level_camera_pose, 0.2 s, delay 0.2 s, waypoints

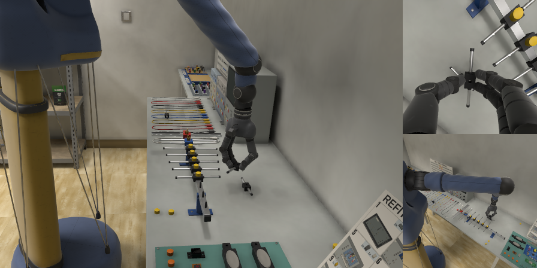R 162 564 1166, 0 100 -1, -82 1 58, 18, tips 0 -20 176, 15 20 177, -15 20 178. Base. Camera 676, 2 37 93, 100 -6 0
R541641541500600499418501558018t500500500i500500500m500500500 B500500500

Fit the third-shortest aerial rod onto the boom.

R521634523499600499460500592004t500522490i500482493m500482493
